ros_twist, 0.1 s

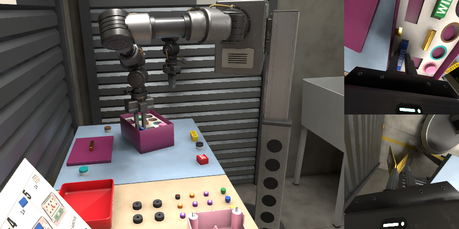R 461 -280 132, 0 0 -100, -84 54 0, 19. L 416 273 95, 2 -1 -100, -68 -74 0, 18. Base. Camera -83 1327 553, 30 -89 -33, -95 -31 -2

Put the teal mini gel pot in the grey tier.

right_twist: {linear: {x: 0.000, y: 0.000, z: 0.000}, angular: {x: 0.00, y: 0.00, z: 0.00}}
right_gripper: {position: 0.019}
left_twist: {linear: {x: 0.001, y: 0.001, z: 0.039}, angular: {x: 0.00, y: 0.00, z: 0.00}}
left_gripper: {position: 0.018}
cmd_vel: {linear: {x: 0.000, y: 0.000}, angular: {z: 0.00}}
